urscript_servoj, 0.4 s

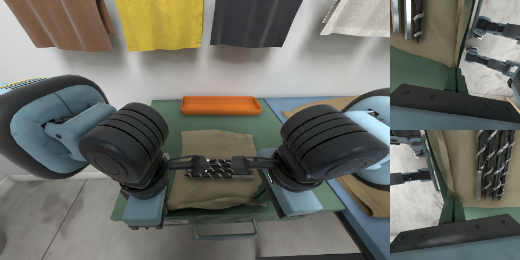R joints 129 45 -83 140 97 -94 0, 349 -159 819, 2 0 -100, 99 10 1, 2. L joints 134 27 -87 133 104 -88 17, 324 72 827, -8 -2 -100, -100 -1 8, 2. Torso joints 249. Base. Head 0 45. Camera 242 0 1151, 71 0 -71, 0 -100 0
servoj([2.2551, 0.7884, -1.4534, 2.4487, 1.6930, -1.6423, -0.0054]) # right
rq_move(250) # right
servoj([2.3394, 0.4776, -1.5146, 2.3227, 1.8115, -1.5378, 0.2888]) # left
rq_move(250) # left
set_torso([0.249])
set_base([0.000, 0.000, 0.0000])
set_head([-0.0016, 0.7855])

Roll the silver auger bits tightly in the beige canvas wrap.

servoj([2.2982, 0.7765, -1.4147, 2.4327, 1.7739, -1.6723, 0.0394]) # right
rq_move(245) # right
servoj([2.3683, 0.4646, -1.4824, 2.2983, 1.8627, -1.5647, 0.2846]) # left
rq_move(255) # left
set_head([-0.0032, 0.7828])
